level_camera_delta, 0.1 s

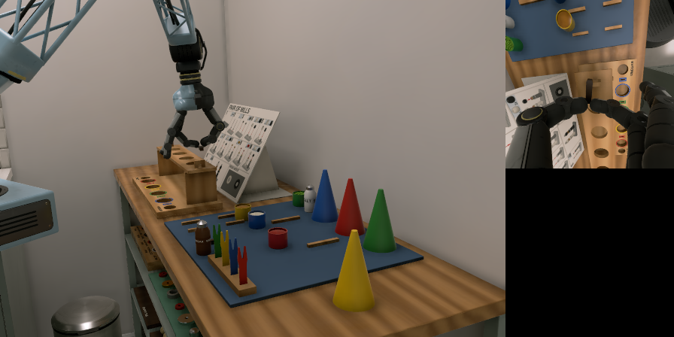R -161 226 1323, 7 100 0, -97 7 -22, 2, tips 0 -16 158, 30 95 176, 0 10 160, -30 102 174. Base. Camera 411, -1 22 98, 100 4 0

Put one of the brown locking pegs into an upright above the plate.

R484521527501487499498t500511493i500500500m500483489r500507495 B500500500
